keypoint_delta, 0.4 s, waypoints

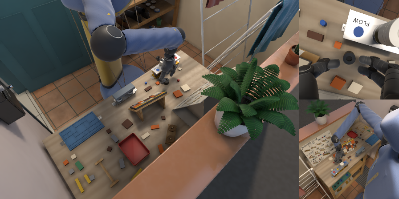R 118 958 803, 0 100 1, 58 -1 82, 47, tips 0 -35 158, 15 34 160, -15 34 160. Base. Camera 1009, 0 84 55, 100 -1 0

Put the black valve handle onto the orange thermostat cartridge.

R500527500498499496504499503t500500500i500500500m500500500 B500500500
